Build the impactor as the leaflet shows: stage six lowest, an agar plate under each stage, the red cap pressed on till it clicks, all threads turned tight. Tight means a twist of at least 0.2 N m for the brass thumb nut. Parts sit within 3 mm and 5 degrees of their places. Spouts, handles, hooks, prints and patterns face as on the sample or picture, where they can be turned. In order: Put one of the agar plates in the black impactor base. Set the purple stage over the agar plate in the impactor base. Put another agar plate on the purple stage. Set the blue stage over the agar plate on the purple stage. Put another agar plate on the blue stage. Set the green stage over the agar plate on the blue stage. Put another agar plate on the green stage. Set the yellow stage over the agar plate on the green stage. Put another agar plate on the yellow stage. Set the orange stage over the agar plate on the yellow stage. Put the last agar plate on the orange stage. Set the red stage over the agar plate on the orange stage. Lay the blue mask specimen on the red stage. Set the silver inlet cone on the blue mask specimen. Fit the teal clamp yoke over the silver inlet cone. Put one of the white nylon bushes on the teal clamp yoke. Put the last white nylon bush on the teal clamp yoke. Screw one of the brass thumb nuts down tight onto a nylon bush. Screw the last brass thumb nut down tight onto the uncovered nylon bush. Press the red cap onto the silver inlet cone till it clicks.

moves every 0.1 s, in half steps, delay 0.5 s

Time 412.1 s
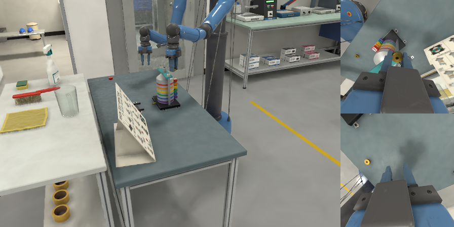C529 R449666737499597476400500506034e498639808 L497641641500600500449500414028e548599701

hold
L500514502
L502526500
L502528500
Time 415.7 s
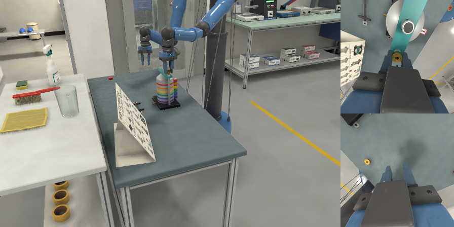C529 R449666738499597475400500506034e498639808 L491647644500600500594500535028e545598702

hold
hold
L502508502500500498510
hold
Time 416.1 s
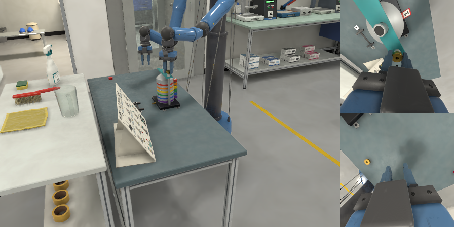C529 R449666738499597475400500506034e498639808 L491647644500600500589500454028e545598702

hold
hold
hold
hold
L500498500500492500500
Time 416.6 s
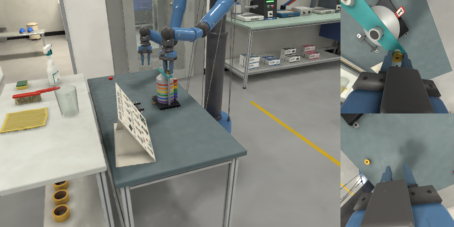C529 R449666738499597475400500506034e498639808 L491647644500600500587500450028e545598702

L500498500500454500500
L500498500500414500500
L500498500500394500500
L500498500500390500500
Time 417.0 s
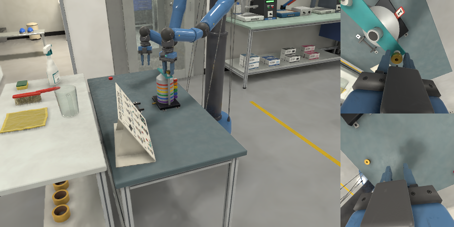C529 R449666737499597476400500506034e498639808 L491649644501600500587499450038e545598702

L500500500498390500500
L500500502498392500500
L500498502500392500500
L500498500500390500500
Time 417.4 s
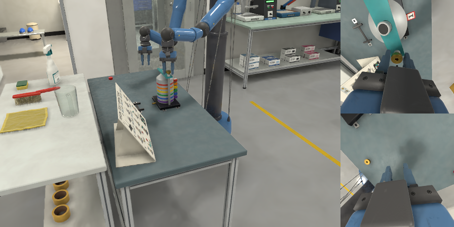C529 R449666737499597475400500506034e498639808 L491649644501600500600499492038e545598702

L500500500500390500500
L500500500500392500500
L500500500500390500500
L500498500500390500500
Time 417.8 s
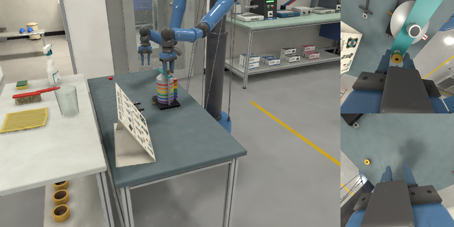C529 R449666737499597476400500506034e498639808 L491649644500600500573500568038e545598703

L500498502500392502500
L502498502500392502500
L502500500500390500500
L500500500500390500500
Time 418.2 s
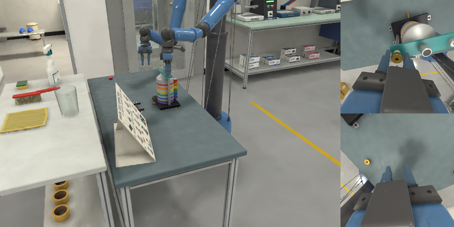C529 R449666737499597476400500506034e498639808 L491649644500600500498500600038e545598702

L500500500500390500500
L500500500500392500500
L500500500500392500500
L500500502500390500500
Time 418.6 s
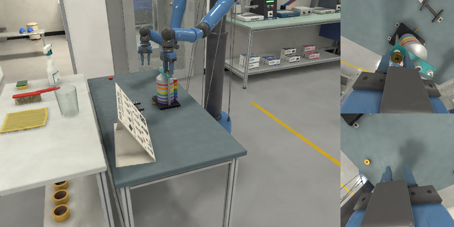C529 R449666737499597476400500506034e498639808 L491648644499600500425500566038e545599703

L500498500500390500500
L500498500500390500500
L502500500500392500500
L502500500500392500500
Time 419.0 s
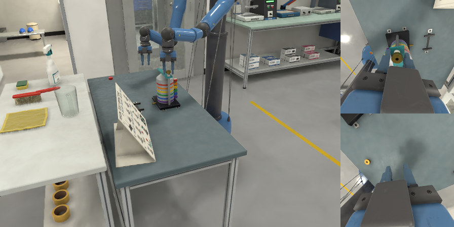C529 R449666737499597476400500506034e498639808 L491649644500600500402500479038e545599703

L500498500500390500500
L500498500498390500500
L500500500498392500500
L500500502500398500500
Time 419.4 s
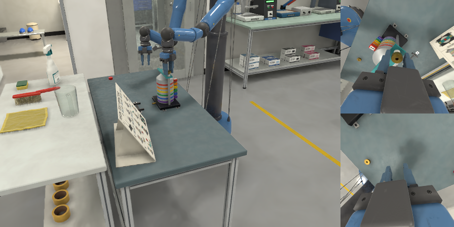C529 R449666737499597476400500506034e498639808 L491648644500600500450500413038e545598702

L500498502500436502500
hold
L502500500500498500500
L500500500500500500493
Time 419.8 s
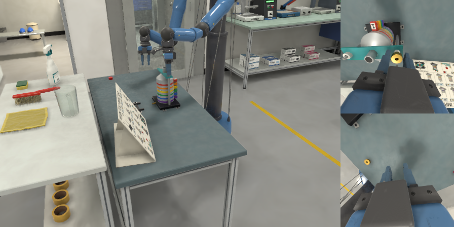C529 R449666737499597476400500506034e498639808 L491648644501600500521499402038e545598702

hold
hold
L500500500500500500493
hold
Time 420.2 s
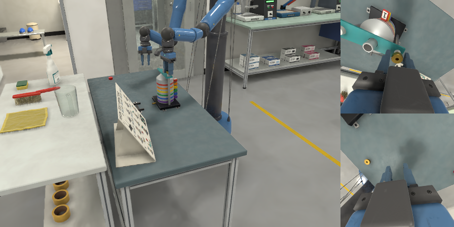C529 R449666737499597476400500506034e498639808 L491648644500600500556500417038e545599703

hold
L500500500500508500500
L500500500500546500493
L500500500500588500504
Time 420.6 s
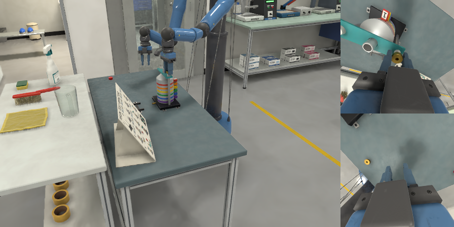C529 R449666737499597476400500506034e498639808 L491648644500600500556500417029e545598703

L500500500500606500500
L500500500500608500500
L500500500500608500500
L500500500500610500500
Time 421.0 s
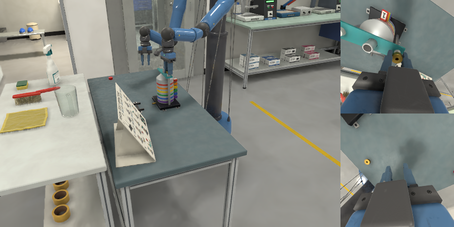C529 R449666737499597476400500506034e498639808 L491648644500600500550500413028e545598702

L500500500500610500500
L500500500500610500500
L500500500498610500500
L500500500498608500500
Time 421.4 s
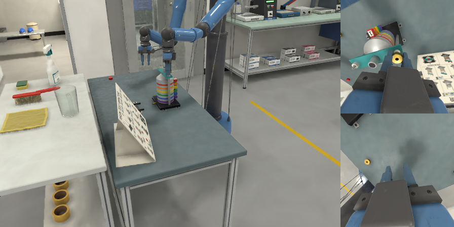C529 R449666737499597476400500506034e498639808 L491648644500600500474500403028e545598702

L500500502500608500500
L500500502500610500500
L500500502500610500500
L500500502500608500500
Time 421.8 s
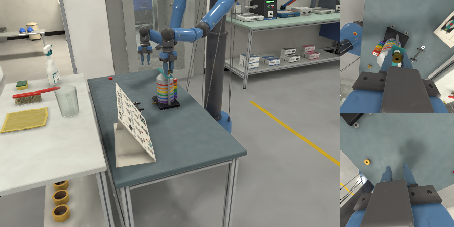C529 R449666737499597476400500506034e498639808 L491648644500600500411500455028e545598702

L500500502500610500500
L500500500500610500500
L500500500500610500500
L502500500500610500500
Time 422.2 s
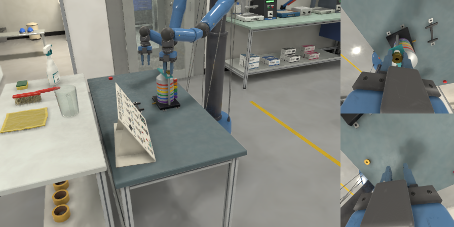C529 R449666737499597476400500506034e498639808 L491649644500600500411500545028e545598702

L500500502500608500500
L500500502500608500500
L500500502500610500500
L502500502500610500500
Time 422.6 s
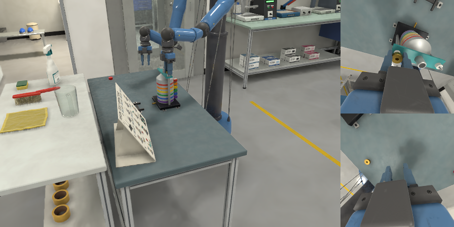C529 R449666737499597476400500506034e498639808 L491649644500600500463500593028e545598702

L502500500500610500500
L502500500500610500500
L500500500500608500500
L500500500500608500500
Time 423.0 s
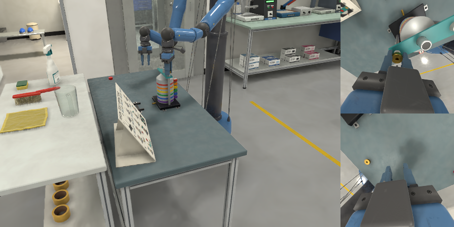C529 R449666737499597476400500506034e498639808 L491649644500600500544500590028e545598702

L500500500500610500500
L500500500500602498500
L500500500500562500500
L502500500500522500500
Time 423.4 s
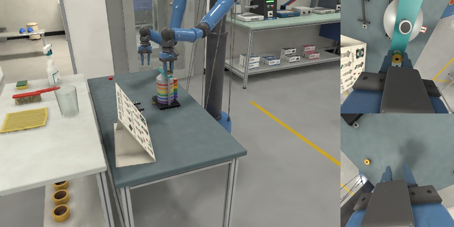C529 R449666738499597475400500506034e498639808 L491649644500600500596500527028e545598702

hold
hold
L500500500500500500510
L500500500500500500509
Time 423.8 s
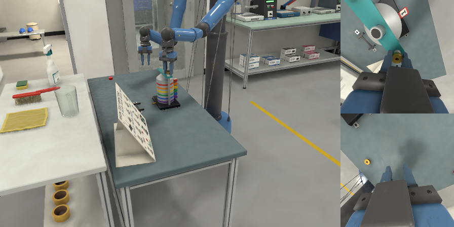C529 R449666737499597476400500506034e498639808 L491649644500600500589500454028e545598702

hold
hold
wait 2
L500498502500492500500
L500498502500454500500
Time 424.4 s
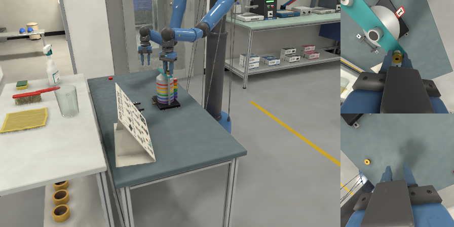C529 R449666737499597475400500506034e498639808 L491649644500600500587500450028e545598702

L500498500500412500500
L502500500500394500500
L502500500500392500500
L500500500500392500500
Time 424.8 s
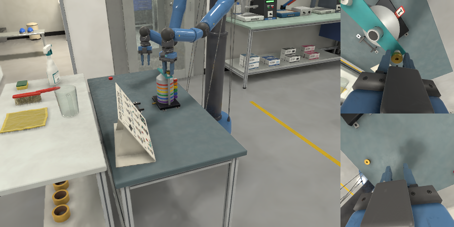C529 R449666737499597476400500506034e498639808 L491649644500600500587500451037e545598702

L500498500500390500500
L500498502500390500500
L500498502500390500500
L500500502500390500500
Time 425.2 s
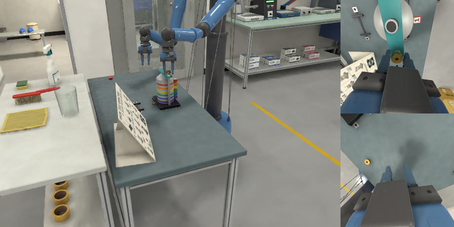C529 R449666737499597476400500506034e498639808 L491649644500600500599500513037e545598702

L500500500502392500500
L500500500502392500500
L500498500500390500500
L500498500500390500500
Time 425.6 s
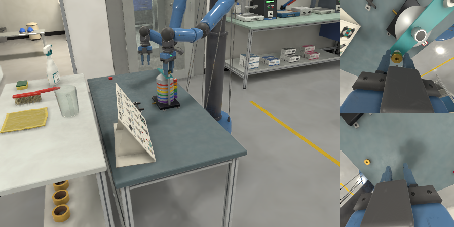C529 R449666737499597476400500506034e498639808 L491649644500600500557500582037e545599702

L500498500500392500500
L502498500500392500500
L500500502500390500500
L500500500500390500500
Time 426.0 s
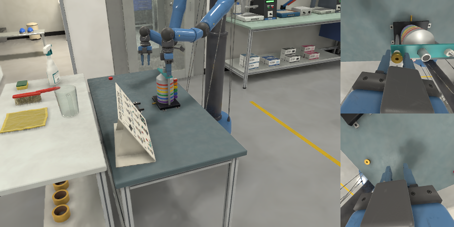C529 R449666737499597476400500506034e498639808 L491649644500600501478499597037e545598702

L500500500500392500500
L500498500500390500500
L500500500500390500500
L502500500500392500500
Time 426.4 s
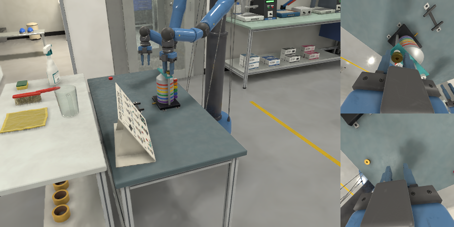C529 R449666737499597476400500506034e498639808 L491648644500600500413500549037e545598702

L502498500500392500500
L500498500500390500500
L500500502500390500500
L500500502500390500500
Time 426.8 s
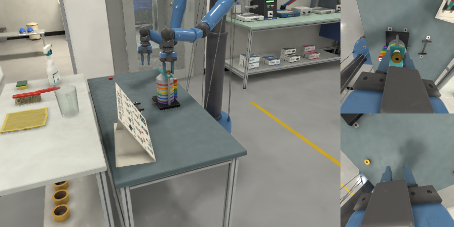C529 R449666737499597476400500506034e498639808 L491649644500600500405500468037e545598702

L500498500500390500500
L500498500500392500500
L500500500498398500500
L500500500498436500500
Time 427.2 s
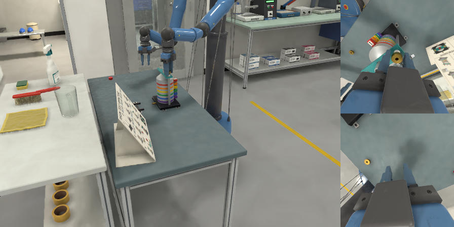C529 R449666737499597476400500506034e498639808 L491649644500600500469500405037e545598702

L500498500500478500500
hold
L502500500500502500493
hold
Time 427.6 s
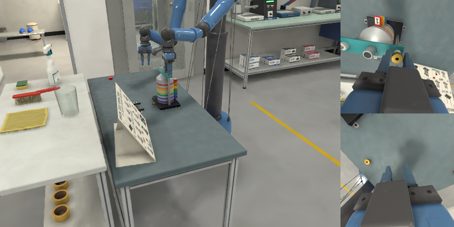C529 R449666737499597476400500506034e498639808 L491649644500600500540500408037e545598702

L500500502500500500500
L500498502500500500493
hold
L500498500500500500493
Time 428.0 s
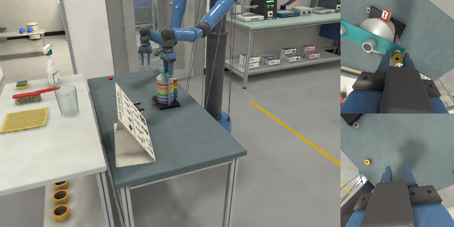C529 R449666737499597476400500506034e498639808 L491648644500600500556500417037e545598702

hold
hold
L500498500500508500500
L500498500500546500500
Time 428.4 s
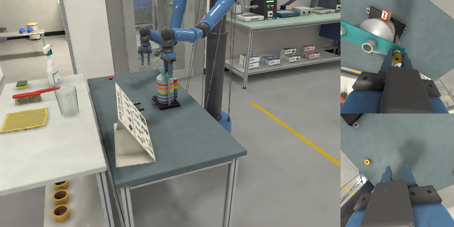C529 R449666737499597476400500506034e498639808 L491649644500600500556500417028e545598703

L500500500500586500500
L500500500500606500500
L500500500500610500500
L500500500500610500500
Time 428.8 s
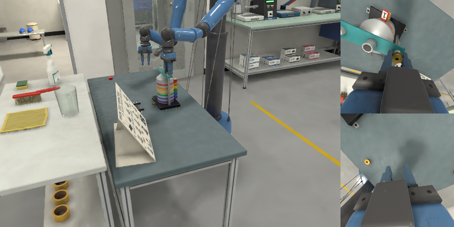C529 R449666737499597476400500506034e498639808 L491649644500600500555500417028e545598702

L500500502500608500500
L500500502500608500500
L500500502500610500500
L500500502500610500500
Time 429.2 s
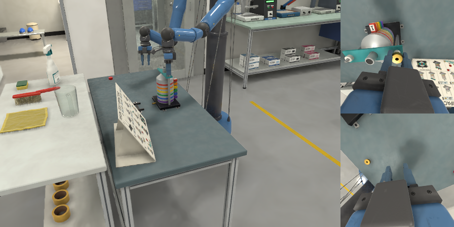C529 R449666737499597476400500506034e498639808 L491649644500600500494500400028e545598703

L500500502500610500500
L500500502500610500500
L500500502500608500500
L500500502500608500500
